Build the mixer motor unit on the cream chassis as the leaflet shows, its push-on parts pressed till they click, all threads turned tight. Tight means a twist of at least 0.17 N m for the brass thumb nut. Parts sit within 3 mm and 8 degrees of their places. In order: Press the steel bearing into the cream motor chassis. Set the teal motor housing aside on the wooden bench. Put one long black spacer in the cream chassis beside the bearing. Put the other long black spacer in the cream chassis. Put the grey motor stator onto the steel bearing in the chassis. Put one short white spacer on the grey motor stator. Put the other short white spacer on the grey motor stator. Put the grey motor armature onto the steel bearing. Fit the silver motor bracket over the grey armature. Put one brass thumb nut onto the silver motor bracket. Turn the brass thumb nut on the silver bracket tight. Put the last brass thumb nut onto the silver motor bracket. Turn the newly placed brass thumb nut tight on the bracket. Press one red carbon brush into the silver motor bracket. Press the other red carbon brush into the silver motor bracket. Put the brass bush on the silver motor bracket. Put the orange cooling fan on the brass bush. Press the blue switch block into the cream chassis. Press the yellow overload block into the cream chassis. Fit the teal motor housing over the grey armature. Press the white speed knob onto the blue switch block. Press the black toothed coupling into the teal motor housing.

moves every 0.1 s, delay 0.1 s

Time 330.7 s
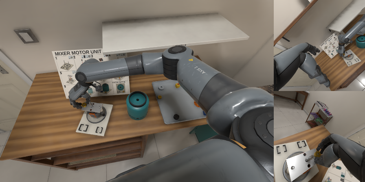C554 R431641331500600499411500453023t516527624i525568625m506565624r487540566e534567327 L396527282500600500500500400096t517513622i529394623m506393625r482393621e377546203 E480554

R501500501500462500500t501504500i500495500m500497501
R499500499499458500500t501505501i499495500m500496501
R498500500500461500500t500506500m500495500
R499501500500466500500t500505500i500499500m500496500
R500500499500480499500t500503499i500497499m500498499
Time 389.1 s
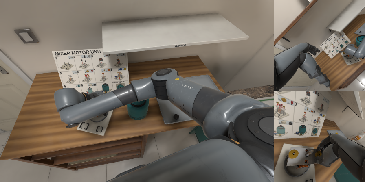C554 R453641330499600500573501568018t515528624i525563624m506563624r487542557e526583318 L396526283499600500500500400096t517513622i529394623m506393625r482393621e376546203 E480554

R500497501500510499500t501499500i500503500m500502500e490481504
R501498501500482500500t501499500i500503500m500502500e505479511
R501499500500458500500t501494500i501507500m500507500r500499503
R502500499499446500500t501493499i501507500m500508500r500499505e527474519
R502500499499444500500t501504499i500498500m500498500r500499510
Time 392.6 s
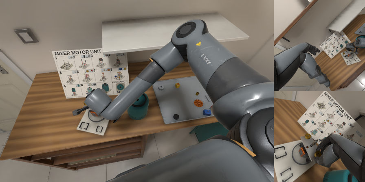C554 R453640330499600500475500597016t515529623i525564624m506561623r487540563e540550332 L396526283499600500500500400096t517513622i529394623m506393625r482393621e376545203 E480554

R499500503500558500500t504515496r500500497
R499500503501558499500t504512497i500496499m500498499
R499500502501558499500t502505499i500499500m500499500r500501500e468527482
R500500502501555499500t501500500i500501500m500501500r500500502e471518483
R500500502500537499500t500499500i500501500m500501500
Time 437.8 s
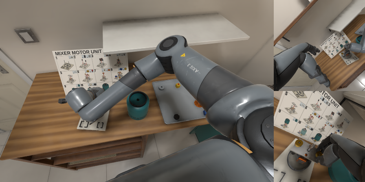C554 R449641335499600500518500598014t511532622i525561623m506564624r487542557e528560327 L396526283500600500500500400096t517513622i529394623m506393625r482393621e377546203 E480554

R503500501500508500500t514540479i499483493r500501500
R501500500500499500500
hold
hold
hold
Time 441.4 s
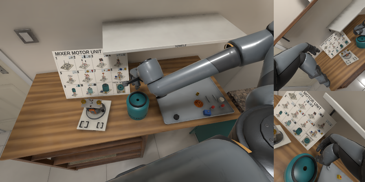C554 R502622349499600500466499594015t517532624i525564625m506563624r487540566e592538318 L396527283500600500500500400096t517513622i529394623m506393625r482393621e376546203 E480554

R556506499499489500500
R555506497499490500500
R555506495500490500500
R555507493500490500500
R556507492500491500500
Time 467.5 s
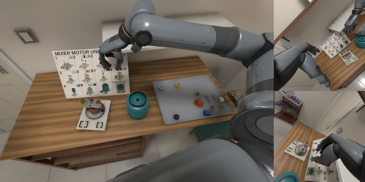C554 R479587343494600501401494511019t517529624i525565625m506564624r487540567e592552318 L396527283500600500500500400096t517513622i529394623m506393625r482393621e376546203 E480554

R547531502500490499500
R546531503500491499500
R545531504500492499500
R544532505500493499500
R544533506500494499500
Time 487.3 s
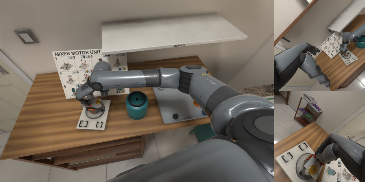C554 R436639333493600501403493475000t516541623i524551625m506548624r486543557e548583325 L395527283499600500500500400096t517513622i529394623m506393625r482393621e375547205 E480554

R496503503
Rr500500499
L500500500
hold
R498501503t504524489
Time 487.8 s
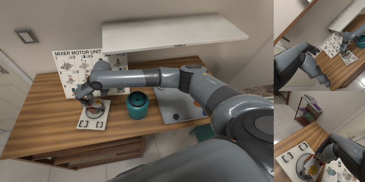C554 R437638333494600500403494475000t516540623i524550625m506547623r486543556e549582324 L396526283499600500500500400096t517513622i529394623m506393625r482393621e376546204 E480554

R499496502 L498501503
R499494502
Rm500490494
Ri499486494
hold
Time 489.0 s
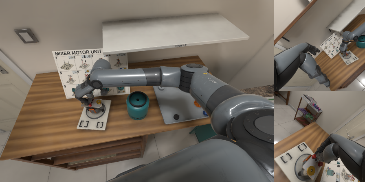C554 R437637332494600500403494475000t516542622i524550625m506547624r486543556e550581324 L396527283500600500500500400096t517513622i529394623m506393625r482393621e377546203 E480554

R500500500t500500499i500499499m500501500r500499501
R500497500r500499503
R500488500i500500499m500502500r500498505
R500477500t500501500i500501500m500503501 L500500499
R504465500t500496500i500505501m500507501r500499504
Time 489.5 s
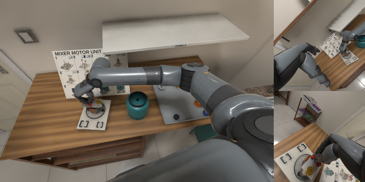C554 R437634333494600500403494475000t516540622i524552624m506549624r487542558e551581324 L396527283500600499500499400096t517513622i529394623m506393625r482393621e377546203 E480554

R512459500t500490501i501511501m500513501r500499505
R528464504500502499500t500487501i501515501m500515501r500499507
R542474508i501511500m500511500 L501500500
R551485511500503499500e546486496
R554495512499503499500i500501499 L502500501
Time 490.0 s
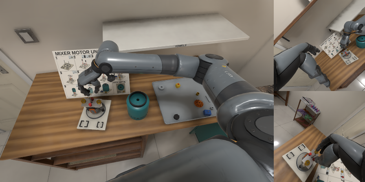C554 R451616335494600501403494478021t516528623i525566625m506565625r487540566e562573326 L396527283500600500500500400096t517513622i529394623m506393625r482393621e377547203 E480554

R554501513499503499500
R554504513500503499500i500499500
R553506513500503499500t501501501i500499500m500499500
R552507513499503499500
R553509513499503499500 L500499499
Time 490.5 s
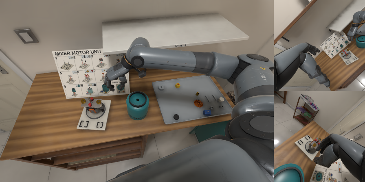C554 R479617342495600501401495484022t516527624i525566625m506566625r487540567e587568319 L396527283500600500500500400096t517513622i529394623m506393625r482393621e376547203 E480554

R553510513500503499500t500501500
R552511514500503499500e530480478
R552512514499503499500
R552513514499504500500
R551515513500504500500
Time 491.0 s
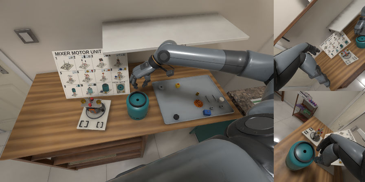C554 R507623350496600500401496489020t517529624i525565625m506565625r487540567e604559307 L396527283500600500500500400096t517513622i529394623m506393625r482393621e376547203 E480554

R551515513500504499500
R551515513500504499500
R551515513500504499500
R551515513500504499500
R551515512499504499500
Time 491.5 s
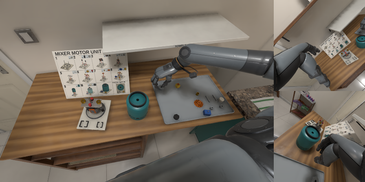C554 R535631357496600501400496497020t517529624i525565625m506565625r487540567e612552297 L396527283500600500500500400096t517513622i529394623m506393625r482393621e376547203 E480554

R551515511499504499500
R552514512500504499500e504496495
R552514511500505499500e503497495
R552514511500505499500e502501496
R552514510500505499500
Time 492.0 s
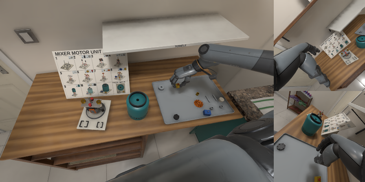C554 R563639363498600501400497506020t517529624i525565625m506565625r487540567e615550292 L396527283500600500500500400096t517513622i529394623m506393625r482393621e376547203 E480554

R552513510500505500500
R552514510500505500500
R551517510500505499500
R549519509499504499500
R546521507499504499500
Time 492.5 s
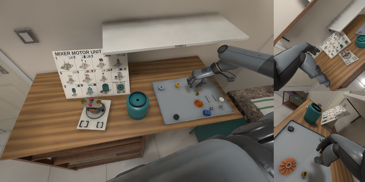C554 R591648369498600501401498515020t517529624i525565625m506565625r487540567e615556292 L396527283500600500500500400096t517513622i529394623m506393625r482393621e376547203 E480554

R538523506500503499500
R525521503500502498500
R513516500e493508507
R505507500e497502504
hold
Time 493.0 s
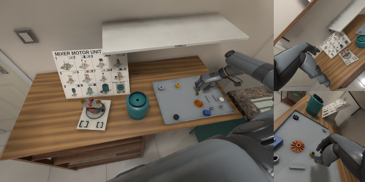C554 R605658371499600500402499518020t517529624i525565625m506565625r487540567e611567296 L396527283500600500500500400096t517513622i529394623m506393625r482393621e376547203 E480554

hold
L500500500
R501500500
hold
hold
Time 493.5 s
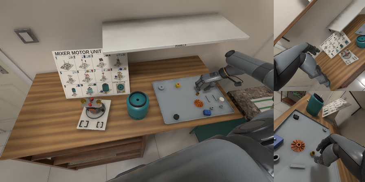C554 R606657371499600500402499518020t517529624i525565625m506565625r487540567e610567296 L395527283500600500500500400096t517513622i529394623m506393625r482393621e376546203 E480554

hold
hold
R494506497
R490511494
R490514494
R494514497
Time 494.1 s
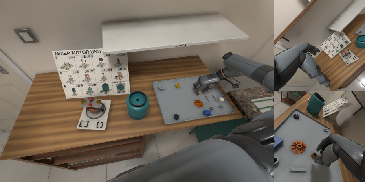C554 R603660369500600500402500518020t517529624i525565625m506565625r487540567e611567296 L395527283500600499500499400096t517513622i529394623m506393625r482393621e376546203 E480554

R497514499
R499512500
R500507500
R500503499
hold
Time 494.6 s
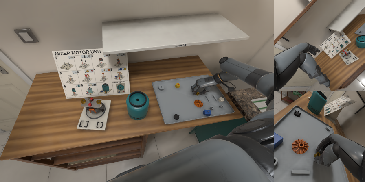C554 R602666369499600500402499518020t517529624i525565625m506565625r487540567e609571296 L395527283500600499500499400096t517513622i529394623m506393625r482393621e376546203 E480554

Rt500504500i500497500m500497500
Rt500506500i500495500m500495500
Ri500495500m500495500
Rt500506500i499494500m500495500
Rt500502499i500499499m500499499
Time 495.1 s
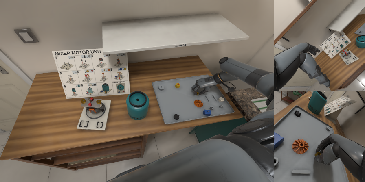C554 R602666369499600500402499518012t517533624i525561625m506561625r487540567e609571296 L395527283500600500500500400096t517513622i529394623m506393625r482393621e376546203 E480554

Rt501510497i500496498m500496498r500500499
Rt502518493i499493497m500493496r500500497
Rt503522492i499490497m500490496
Rr500500497
Rt502519493i499490497r500500497
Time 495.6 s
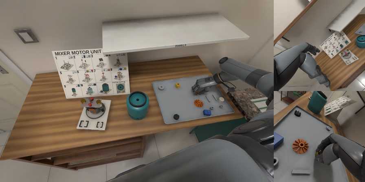C554 R602666369499600500402499518008t517536623i525560624m506561624r487540564e609571296 L395527283500600499500499400096t517513622i529394623m506393625r482393621e376546203 E480554

Rm500490495r500500497
Rt502515495i499491497m500491496r500500497
Rt501512496i499493498m500493497r500500497
R500498500
R497491501r500501497
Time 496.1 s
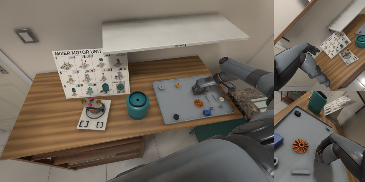C554 R602666369499600500402499518008t517535623i525560625m506560624r487540560e609571296 L395527283500600500500500400096t517513622i529394623m506393625r482393621e376546203 E480554

R492482502t502513496
R479475502
R466472502r500501499
R456475499e507473497
R451480498
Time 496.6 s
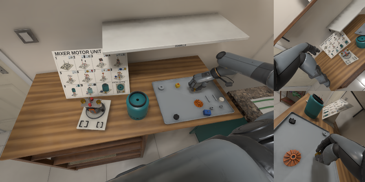C554 R591655370500600500402500518009t517535623i525560625m506560624r487542557e613563294 L395527283500600499500499400096t517513622i529394623m506393625r482393621e376546203 E480554

R448485496
R448488494r500501500
R449488493
R449486493500499500500
R449484491500497500500
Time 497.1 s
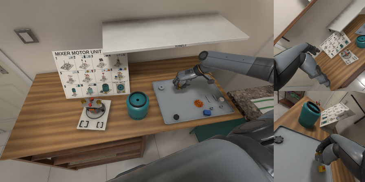C554 R564648367500600500402500518009t517535623i525560625m506560624r486543557e614555294 L395527283500600499500499400096t517513622i529394623m506393625r482393621e376547203 E480554

R450483490500496501500 L500500500
R451481490500496501500e496496507
R452479489500495500500e494496510
R453477488500493500500
R454476487500493501500
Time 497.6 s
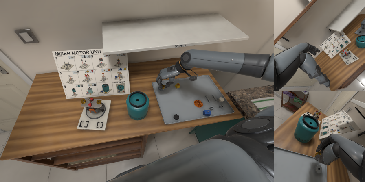C554 R537637361500600500401500510009t517535623i525560625m506560624r486543557e612553297 L396527283500600499500499400096t517513622i529394623m506393625r482393621e376546203 E480554

R454474487500493501500
R455474487500493500500
R454476487500493500500
R453477487500494501500
R452478487500496501500e481507520
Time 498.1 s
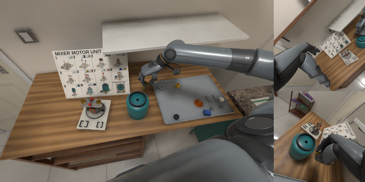C554 R512624354500600500400500497009t517535623i525560625m506560624r486543557e607556304 L396527283500600500500500400096t517513622i529394623m506393625r482393621e376546203 E480554

R452480488500497500500
R451481488
R451482488500499501500
R450484489
R450485489501501500500
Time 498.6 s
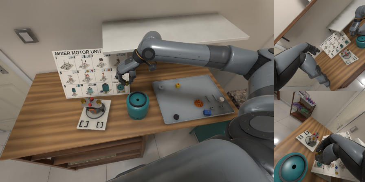C554 R486613347499600500400499493009t517535623i525560625m506560624r486543557e594561315 L396527283500600499500499400096t517513622i529394623m506393625r482393621e376546203 E480554

R449487489501502500500
R448489490500503501500t501515495i499492497m500492497
R448494490500503501500t501514495e458505516
R448499489500503500500t501516494i499491497m500492496
R450508489501503500500t502518494i499491497m500491496
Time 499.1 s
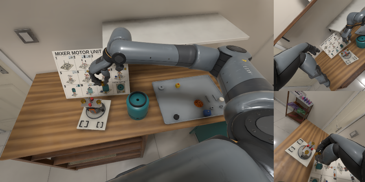C554 R458608341500600500400500497008t516535623i525560624m506560625r486543557e573566326 L396527283500600499500499400096t517513622i529394623m506393625r482393621e376547203 E480554

R454519490501503501500t503519493m500490495
R465530492500502501500
R476536495500502501500
R488532497
R496523498
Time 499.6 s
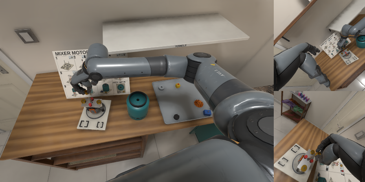C554 R439621336500600500400500501008t516535623i525560624m506560624r486543557e553573327 L396527283500600499500499400096t517513622i529394623m506393625r482393621e377547203 E480554

R500512499
hold
R501501500
hold
hold
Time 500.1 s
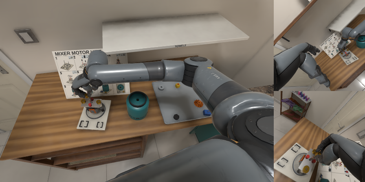C554 R438626336499600500400499502008t516535623i525560624m506560624r486543557e552576326 L396527283500600500500500400096t517513622i529394623m506393625r482393621e376547203 E480554

hold
R503505500
R504510500500499500500 L500500499
R503510500
R501507500
R500507499
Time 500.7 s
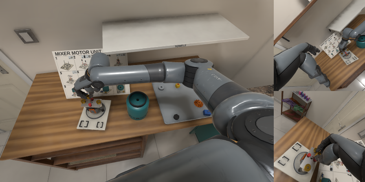C554 R439629336499600500400499501008t516535623i525560624m506560624r486543557e553577326 L395527283500600500500500400096t517513622i529394623m506393625r482393621e376547203 E480554

R500506499
R501506500500500499500
L501500501
hold
hold
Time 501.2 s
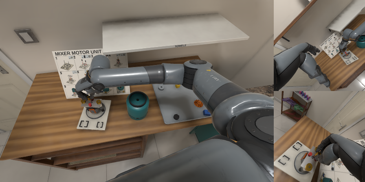C554 R439631336500600500400500501008t517535623i525559624m506560624r486543557e552578325 L396527283500600500500500400096t517513622i529394623m506393625r482393621e376547203 E480554

R501505499
R501512499
R500515500
R500513501
R500510500
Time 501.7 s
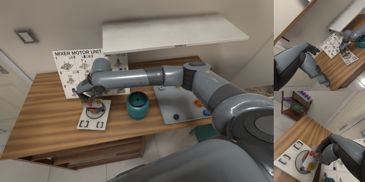C554 R439636336500600500400500501008t517535623i525559624m506560624r486543557e552580324 L396527283500600500500500400096t517513622i529394623m506393625r482393621e376547203 E480554

R500507500
R500504500
hold
hold
hold
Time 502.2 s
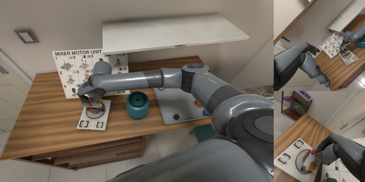C554 R439639336500600500400500501008t517535623i525559624m506560624r486543557e552582324 L396527283500600500500500400096t517513622i529394623m506393625r482393621e376547203 E480554

Rt501510497i500495498m500495498
Rt500501500i500499500m500499500
Rt500499500i500501500m500501500
Rt500499500i500502500m500501500
Rt500498500i500502500m500502500
Rt500498500i500503500m500503500
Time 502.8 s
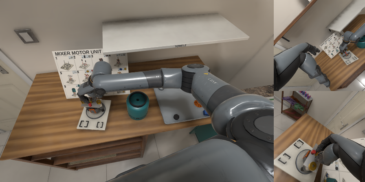C554 R439639336500600500400500501012t516533624i525562625m506562625r486543557e552582324 L396527283500600500500500400096t517513622i529394623m506393625r482393621e376547203 E480554

Rt500497500i500504500m500504500
Rt500497500i500502500m500502500r500500501
Ri500501500r500499505
Rr500497507
Rt501499500r500498507
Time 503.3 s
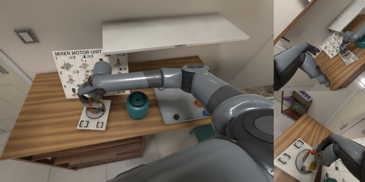C554 R439639336500600500400500501019t516529624i525565625m506565625r487542559e552582324 L396527283500600500500500400096t517513622i529394623m506393625r482393621e376547203 E480554

Rr500499505
hold
Rr500500502
hold
R500495500
R500486500e502491504
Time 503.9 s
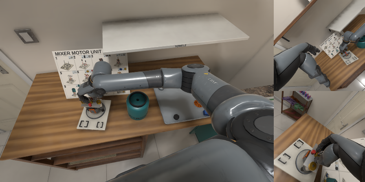C554 R439639336500600500400500501020t517528624i525565625m506565625r487541566e552582324 L396527283500600500500500400096t517513622i529394623m506393625r482393621e376547203 E480554

R501473500
R503461501
R510455502t500495500i501506500m500505500
R521454505500499500500t500489500i501511500m500511500
R534462506500498500500t500484500i501516500m500516500
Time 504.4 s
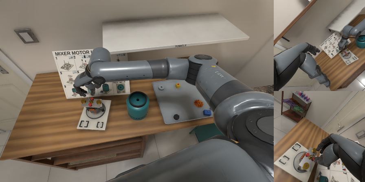C554 R442621337499600500400499501025t517526624i525568625m506568625r487541566e555574327 L396527283500600500500500400096t517513622i529394623m506393625r482393621e377547203 E480554

R544472506500497500500t500484500i501515500m500516500 L501499500
R551485506499497500500
R554495506499496499500
R555502506499496499500i500502500e545486485
R554507506499496499500e544484482
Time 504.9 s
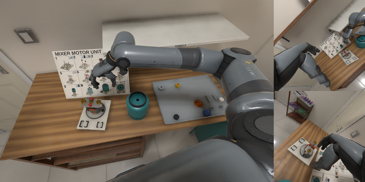C554 R467611340499600501400499495059t517509624i527584625m506585625r487541566e576566324 L396527283500600500500500400096t517513622i529394623m506393625r482393621e376547203 E480554

R554510505499496500500e542487478
R553511505500495500500e539487476
R553511505500495499500
R553512505499494499500
R553514506499494500500
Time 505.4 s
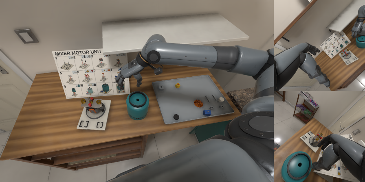C554 R498617344499600500401499485060t517508624i527585625m506585625r487541566e601557310 L396527283500600500500500400096t517513622i529394623m506393625r482393621e376547203 E480554

R554514506500494500500
R553515505500494499500
R552516505499493499500
R552516505499493499500
R552516505500493500500
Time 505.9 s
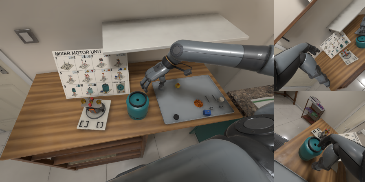C554 R524624347499600500403499475060t517508624i527585625m506585625r487541566e610551301 L396527283500600500500500400096t517513622i529394623m506393625r482393621e376547203 E480554

R552517505500494500500
R552517504500495499500
R552516504500495499500
R552516504500496499500e503493494 L500500500
R552516504500497500500
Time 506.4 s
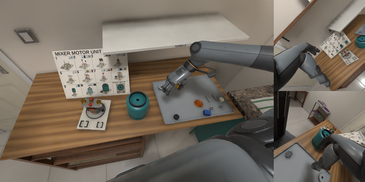C554 R552633349499600500406499465060t517508624i527585625m506585625r487541566e614546294 L396527283500600500500500400096t517513622i529394623m506393625r482393621e376547203 E480554

R551516505500497500500
R551517504
R551517504500498499500
R551519504500498499500
R550522505
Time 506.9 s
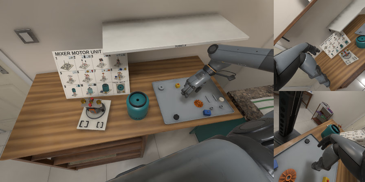C554 R580642352499600500408499461060t517508624i527585625m506585625r487541566e615547292 L396527283500600500500500400096t517513622i529394623m506393625r482393621e376547203 E480554

R545525506500499499500
R539529506500498499500
R529529505
R516524504e492519508
R506515503e494510507
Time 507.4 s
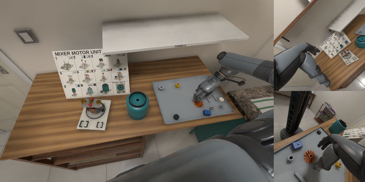C554 R600656354499600500409499459060t517508624i527585625m506585625r487541566e613560294 L396527283500600500500500400096t517513622i529394623m506393625r482393621e376547203 E480554

L499500499
hold
R500499499
R501500499
hold
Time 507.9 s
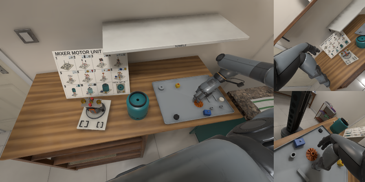C554 R601659355500600500409500459060t517508624i527585625m506585625r487541566e612563296 L396527283500600500500500400096t517513622i529394623m506393625r482393621e377547203 E480554

hold
hold
hold
R498506495
R496513491
R496516491
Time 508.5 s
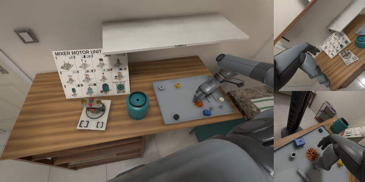C554 R601660354500600500409500459060t517508624i527585625m506585625r487541566e612563296 L396527283500600499500499400096t517513622i529394623m506393625r482393621e376547203 E480554

R497515495
R498514497
R499512499
R500507500
hold
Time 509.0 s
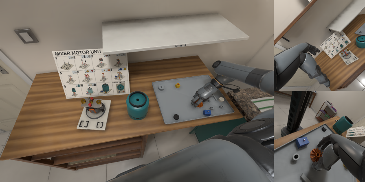C554 R600667351500600500409500459060t517508624i527585625m506585625r487541566e611567296 L396527283500600500500500400096t517513622i529394623m506393625r482393621e376547203 E480554

hold
Rt500505500i500495500m500495500
hold
hold
Rt500504500i500495500m500495500
